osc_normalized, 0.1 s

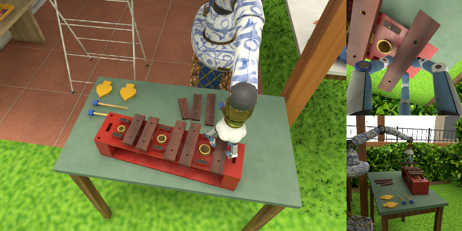R 671 45 181, 0 -2 -100, 13 99 -2, 41, tips 0 -36 146, 20 15 144, -20 15 144. Base. Camera 1113 -63 901, -60 -9 -79, -15 99 0

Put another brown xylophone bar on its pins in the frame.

[0.006, -0.001, -0.013, -0.007, -0.007, 0.000, 0.63, 0.000, 0.000, 0.000, 0.000, 0.000, 0.000, -0.010, -0.002, -0.002, 0.000, 0.000, 0.000]
